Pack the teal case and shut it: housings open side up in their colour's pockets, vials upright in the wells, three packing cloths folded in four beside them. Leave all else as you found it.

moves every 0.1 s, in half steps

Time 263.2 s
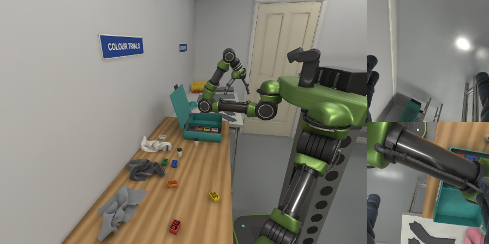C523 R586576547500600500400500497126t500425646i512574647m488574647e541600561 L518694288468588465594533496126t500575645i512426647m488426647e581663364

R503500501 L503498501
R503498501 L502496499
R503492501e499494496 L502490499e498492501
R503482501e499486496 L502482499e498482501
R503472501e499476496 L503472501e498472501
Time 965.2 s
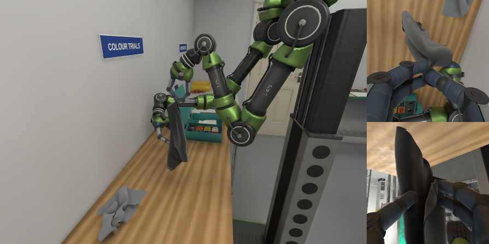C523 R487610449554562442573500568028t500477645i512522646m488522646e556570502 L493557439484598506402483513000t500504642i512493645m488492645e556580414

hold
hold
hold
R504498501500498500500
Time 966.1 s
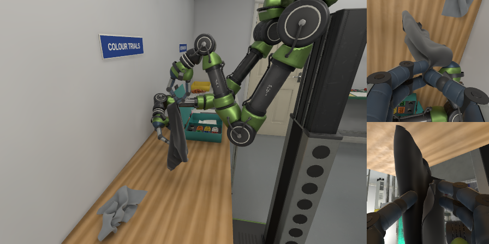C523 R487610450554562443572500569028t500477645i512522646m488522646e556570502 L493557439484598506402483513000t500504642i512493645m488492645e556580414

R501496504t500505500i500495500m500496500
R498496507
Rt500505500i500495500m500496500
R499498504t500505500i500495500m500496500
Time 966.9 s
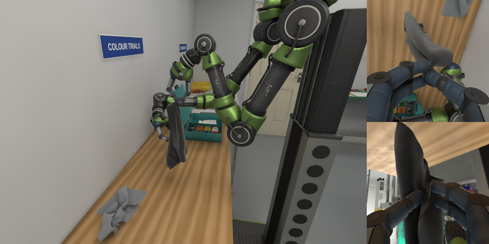C523 R486610451554562443572500569010t500487645i512513647m488515646e555570502 L493557439484598506402483513000t500504642i512493645m488492645e556580414

Rt500505500i500495500m500496500
Rt500505500i500495500m500496500
Rt500505500i500495500m500496500
Rt500505500i500495500m500496500
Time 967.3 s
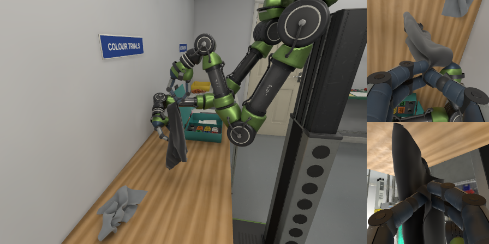C523 R486610451554562443572500569000t500493646i512507647m488510646e555570502 L493557439484598506402483513000t500504642i512493645m488492645e556580414

Rt500505500i500495500m500496500
Rt500505499i500493499m500495500
Rt500502499m500495500
Ri500496498m500494499
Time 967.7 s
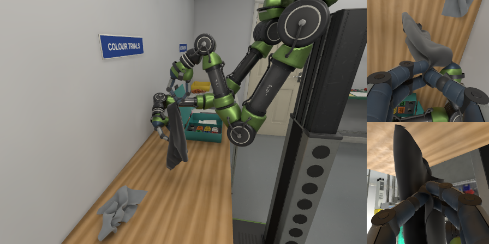C523 R486610451554562443572500569000t500493647i512506648m488507648e555570502 L493557439484598506402483513000t500504642i512493645m488492645e556580414

Rm500493499
Rt500508497i500493497m500495498
Rt500516492i500487494m500490495
Rt500523487i500481491m500484491
Rt500524486i500480490m500483491
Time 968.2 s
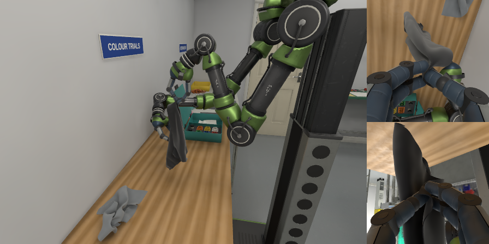C523 R486610451554562443572500569000t500494646i512505648m488506647e555570502 L493557439484598506402483513000t500504642i512493645m488492645e556580414

hold
hold
hold
hold
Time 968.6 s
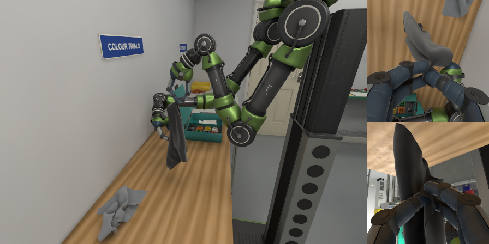C523 R486610451554562443572500569000t500495645i512504647m488505647e555570502 L493557439484598506402483513000t500504642i512493645m488492645e556580414

hold
hold
hold
hold
hold
hold
hold
hold
hold
hold
hold
hold
hold
hold
hold
hold
hold
hold
hold
hold
hold
hold
hold
hold
hold
hold
hold
hold
Rt500521488
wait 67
R506498505502504499500 L502500499
R507498508503508501500 L502502499500498500500
R511498515503514503500 L501504497
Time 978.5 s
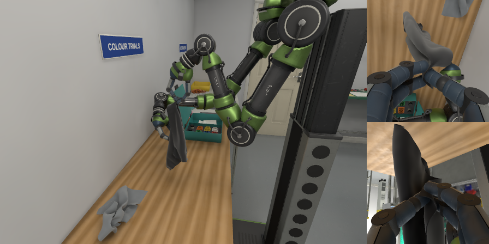C523 R487610451553562442574500567000t500496645i512504647m488505647e556570502 L493557439484598506402483512000t500504642i512493645m488492645e556580414

R512498519503516503500 L502506499500496500500
R514498525505518503500 L501508497
R515496527505520503500 L502510499
R517496526505520503500 L501510497502498499500
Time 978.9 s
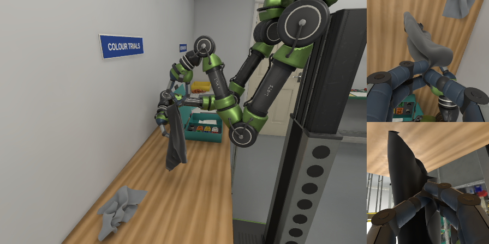C523 R488610455545565438581499558000t500496645i512504647m488505647e563575504 L493559439484599506402483511000t500504642i512493645m488492645e558581413

R517494526505520503500 L501510497
R517494526505520503500 L501510496502496499500
R515494527506520505500 L501510497
R515494527506520505500 L501512497
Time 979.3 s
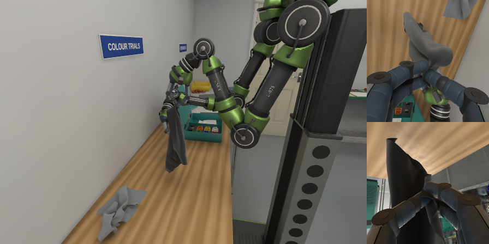C523 R490609460536568435588499548000t500497645i512504647m488505647e571578506 L492561439484599507402484509000t500504642i512493645m488492645e559581412

R517494528506518505500 L503512497500498500500
R518494530505518503500 L503512497
R518494530505520503500 L503510495500496500500
R518490530507520502500 L501512496500496500500
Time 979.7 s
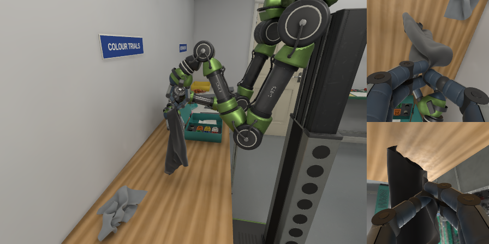C523 R493608464528570434592500539000t500497645i512504647m488505647e579581507 L492563438484599507402484508000t500504642i512493645m488492645e561582411

R519488532507520502500 L503512495499494498500
R519484534507518502500 L503514497499494498500
R518482536507518502500 L505512496501494496500
R518478538507518502500 L503514495499494496500
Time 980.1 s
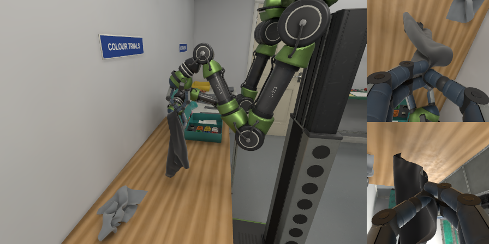C523 R495606470519573434596500528000t500497645i512504647m488505647e586583508 L492565437486599506401485505000t500504642i512493645m488492645e563582410

R521474539507520502500 L505514494499494496500
R520470538507520502500 L505516494499494496500
R520468538509520501500 L505514494499494496500
R519466534509518501500 L505516494499492496500
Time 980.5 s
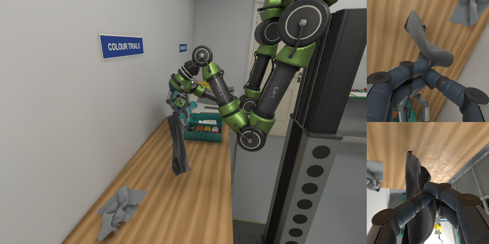C523 R498601477511576436599500516000t500497644i512504647m488505647e592584508 L493568437488599505401488501000t500504642i512493645m488492645e564583409

R520466531508518499500 L505516494499492496500
R519464526506518500500 L505518494499494496500
R520462523506518500500 L503516495501494496500
R519460519506518500500 L503518495501494496500
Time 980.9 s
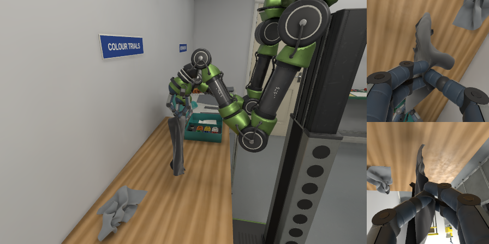C523 R501596482504579438600500505000t500498644i512504647m488505647e596585508 L493571436490599504401490497000t500504642i512493645m488492645e566583408

R518456517506516500500 L505518496499494496500
R518454515506516500500 L505520496499494498500
R517450514506516500500 L505520496499494498500
R518446511506516500500 L505520496499494498500
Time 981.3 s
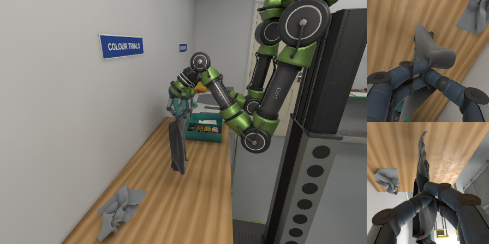C523 R503588485497581441600500495000t500498644i512504647m488505647e598585508 L494574435492600504401492493000t500504642i512493645m488492645e567584407

R518444509506514500500 L505520496499494498500
R514450506504512499500 L506518498499496498500
R512462505504510499500 L504514499
R507476502 L504508499499498498500
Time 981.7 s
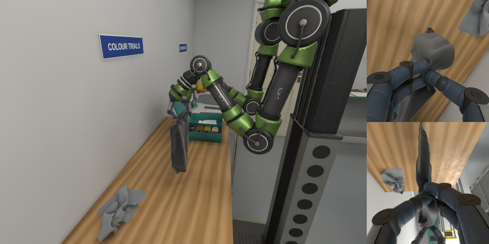C523 R506579486493583444599500487000t500498644i512504647m488505647e596585508 L494578435493600503401494491000t500504642i512493645m488492645e570584406

hold
hold
hold
hold
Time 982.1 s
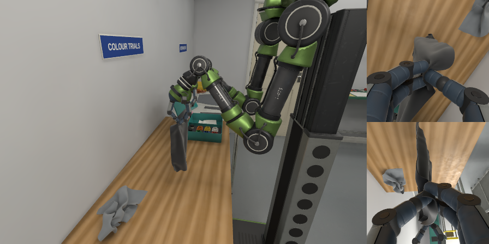C523 R506578487493583445599500486000t500498644i512504647m488505647e596585508 L494578435494600503401494490000t500504642i512493645m488492645e570584406

hold
hold
L502500499
hold
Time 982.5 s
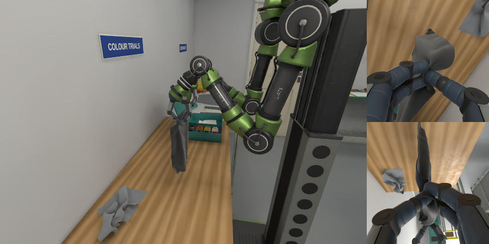C523 R506578487493583445599500486000t500498644i512504647m488505647e596585508 L494578435494600503401494490000t500504642i512493645m488492645e570584406

hold
hold
hold
hold
